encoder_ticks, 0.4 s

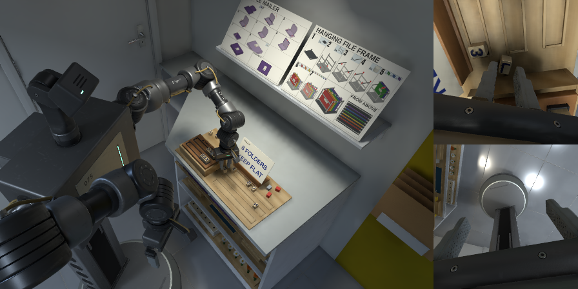R joints 143 16 -115 129 -50 35 -156, 371 -110 434, 0 0 -100, 0 -100 0, 110. L joints 63 73 -96 106 -61 -16 65, 359 493 51, 0 0 -100, -81 -58 0, 25. Torso joints 815. Camera 597 -426 1223, -20 65 -73, 94 33 3
3680,2227,737,3513,1479,2442,272,110,2762,2874,955,3251,1357,1867,2786,25,815

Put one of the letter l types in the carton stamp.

3681,2227,737,3513,1479,2442,273,110,2739,2861,950,3225,1386,1863,2770,25,815
